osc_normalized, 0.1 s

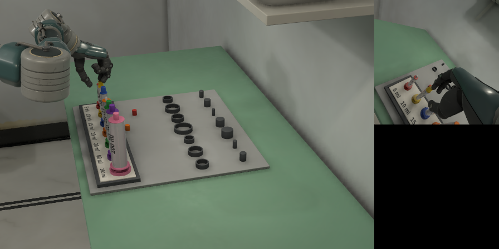R 394 58 140, 10 8 -99, 79 60 13, 23, tips 16 28 124, 24 67 126, 6 65 125, -10 40 66, -21 39 60. Camera 590 -1510 805, 3 89 -46, 100 -4 -2

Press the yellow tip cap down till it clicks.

[0.028, 0.005, 0.032, -0.011, 0.012, -0.001, 0.51, 0.000, 0.000, 0.000, 0.000, 0.000, 0.000, 0.000, 0.000, 0.000, 0.000, 0.000, 0.000, 0.000, 0.000, 0.000]
